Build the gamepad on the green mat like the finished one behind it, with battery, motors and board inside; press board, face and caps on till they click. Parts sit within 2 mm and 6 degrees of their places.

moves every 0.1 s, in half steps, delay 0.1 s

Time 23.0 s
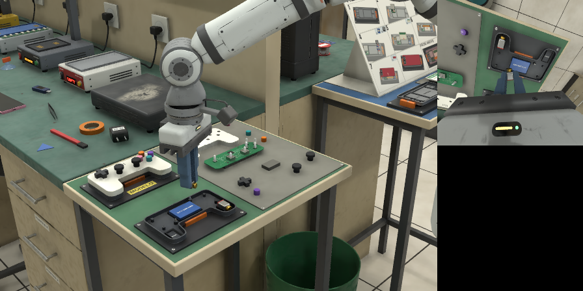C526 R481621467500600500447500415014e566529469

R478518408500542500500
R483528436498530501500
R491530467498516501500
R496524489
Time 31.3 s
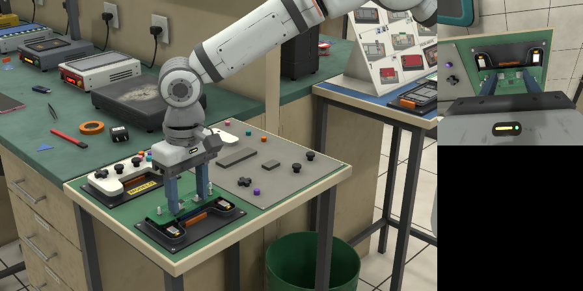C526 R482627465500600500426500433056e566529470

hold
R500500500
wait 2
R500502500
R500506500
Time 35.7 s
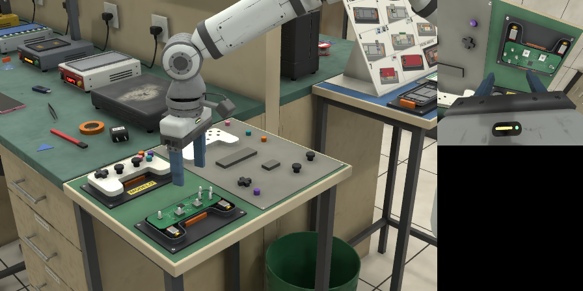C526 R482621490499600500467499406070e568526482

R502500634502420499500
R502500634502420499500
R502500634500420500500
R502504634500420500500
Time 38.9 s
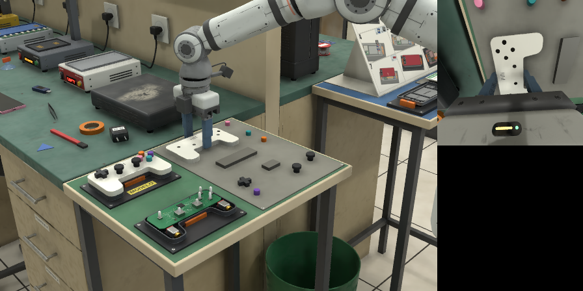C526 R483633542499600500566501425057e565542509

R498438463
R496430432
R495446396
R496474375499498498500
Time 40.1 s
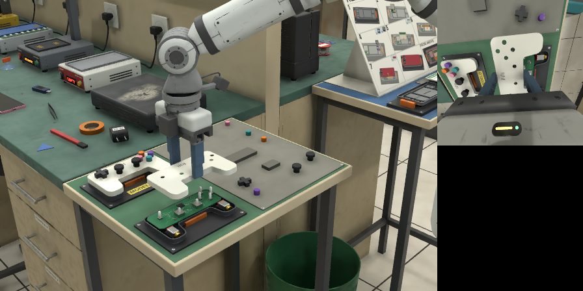C526 R480619476500600500567500426057e567527474

R498524456
R499522484
R501516497
R501506502
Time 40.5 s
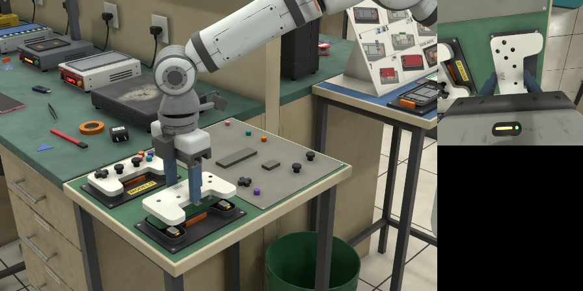C526 R480623467500600500567500425057e566529471

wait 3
R500500500
hold
hold
R500504500
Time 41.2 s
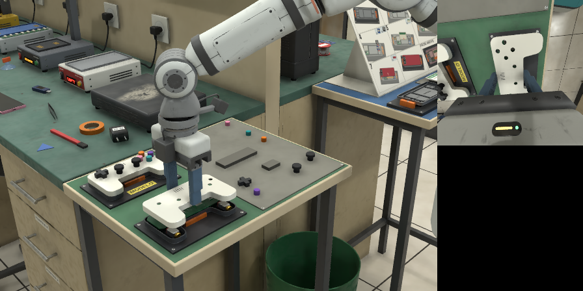C526 R480624468500600500567500426057e566529471

R499510498
R499514498
R500512500
hold
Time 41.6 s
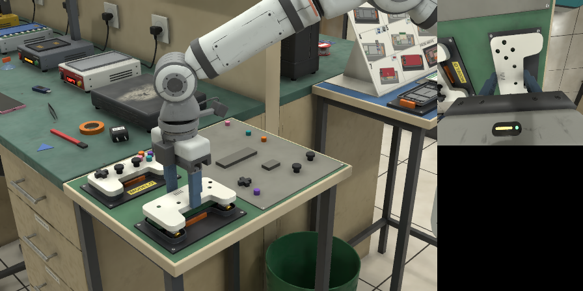C526 R480626467500600500567500426057e565530471

R500502500
hold
hold
R500506500
R502510499
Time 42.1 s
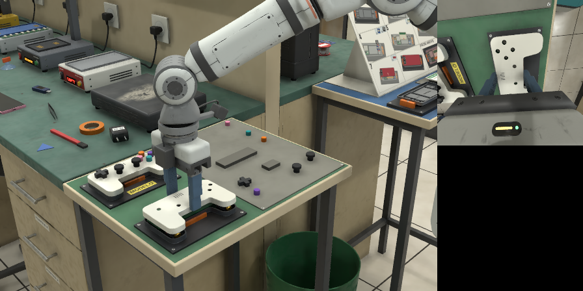C526 R480627467500600500567500426057e565531471

R502512499
R500508500
hold
R500502500
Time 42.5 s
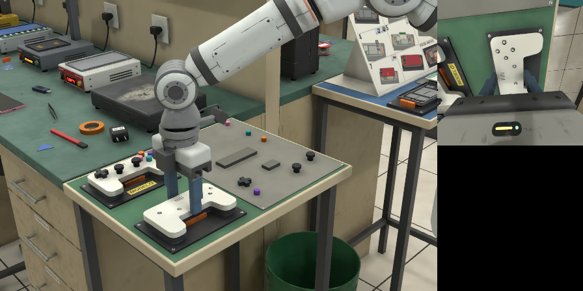C526 R480629467500600500567500426057e564532471

hold
hold
R500500500500500500510
R500500500500500500507
hold
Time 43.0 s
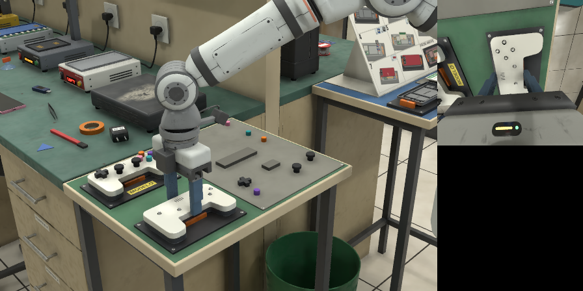C526 R480629467499600500567500426066e564531471

hold
R500496500
R501488502
R501484502
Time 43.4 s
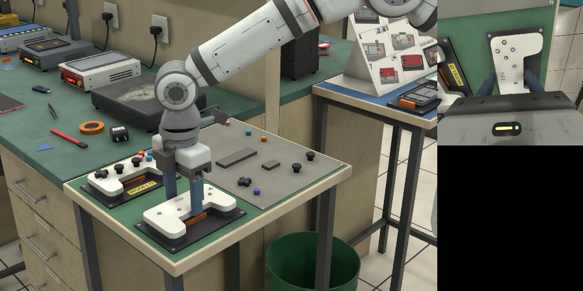C526 R480628467499600500567500426064e565531471

hold
R499496498
R499498498500500500480
hold
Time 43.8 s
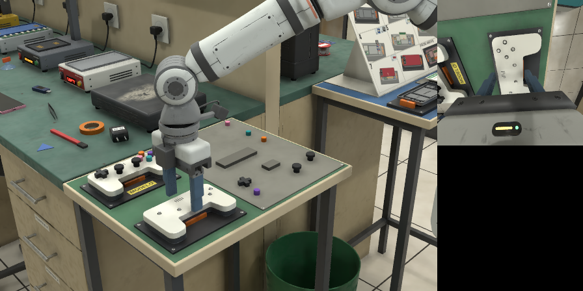C526 R480627467499600500567500426063e565530471

hold
hold
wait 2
R500502500
R500504500
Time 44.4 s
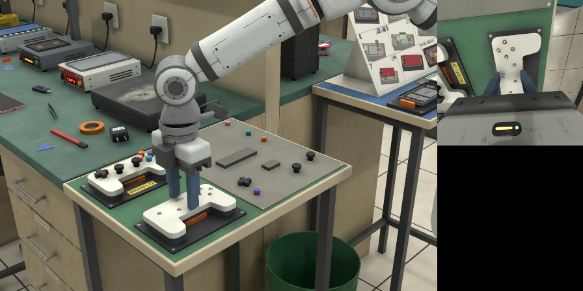C526 R480627467499600500567500426044e565530471

R500506500
hold
R502502499
hold
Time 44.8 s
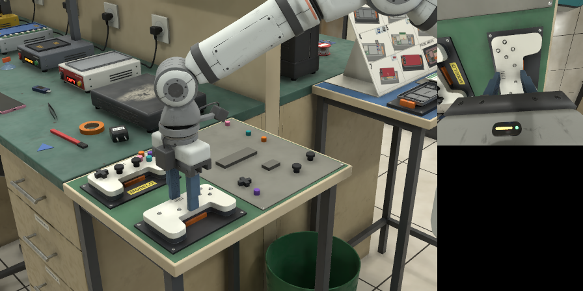C526 R480627467499600500567500426044e565531471

hold
R500510500
R500520500
R500526500
R500530500
R500532500
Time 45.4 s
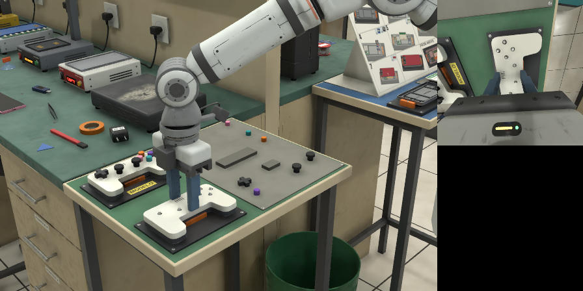C526 R480628467499600500567501426044e564531471

hold
hold
R500514500
R501496502
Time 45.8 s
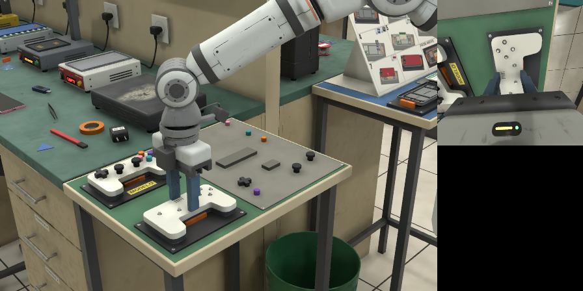C526 R480628467499600500567500426044e564531471

R503474516500506500500
R507454534500514500479
R514462567500530500500
R519484597500544500500
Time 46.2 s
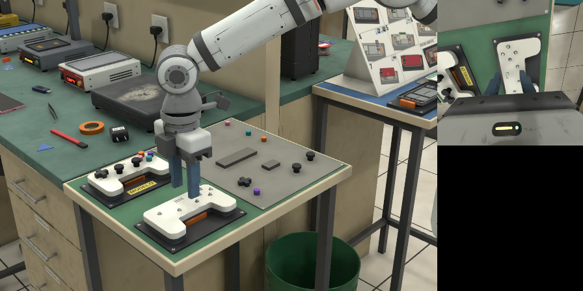C526 R481621474500600500558500419032e567527474

R525498618500552500500
R527498626500554500500
R528500628500556500500
R526500628500556500500
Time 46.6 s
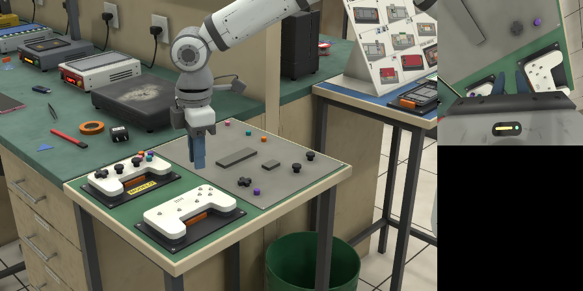C526 R486621500499600499523500403023e570524487

R528500628502556499500
R526500628502556499500
R526500628500556500500
R526500628500556500500
